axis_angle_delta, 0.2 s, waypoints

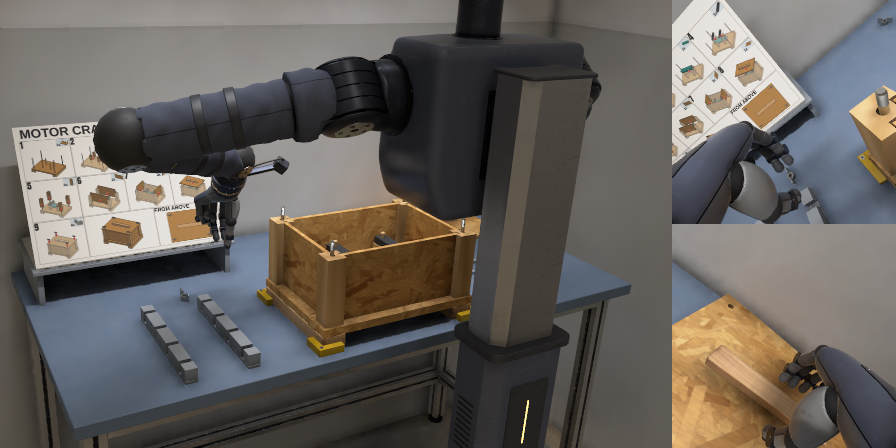R 670 -395 68, 0 0 -100, 100 -1 0, 53, tips 15 13 124, 21 81 125, 4 82 125, -13 82 122, -28 84 109. L 440 282 161, 0 0 -100, -100 2 0, 27, tips 15 -26 125, 23 -68 125, 6 -68 126, -10 -40 66, -22 -39 60. Base. Camera -920 802 737, 81 -47 -35, -48 -87 4

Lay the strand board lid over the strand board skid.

right position: 1.2 -0.2 -0.5; rotation: 0.11 -0.02 -0.99 2.6; gripper: 5.4; thumb: 0.0 -0.1 0.0; index: 0.0 0.0 0.0; middle: 0.0 0.0 0.0; ring: 0.0 0.0 0.0; little: 0.0 0.0 0.0
left gripper: 2.7; thumb: 0.0 0.0 0.0; ring: 0.0 0.0 0.0; little: 0.0 0.0 0.0
base: 0.0 0.0 0.0
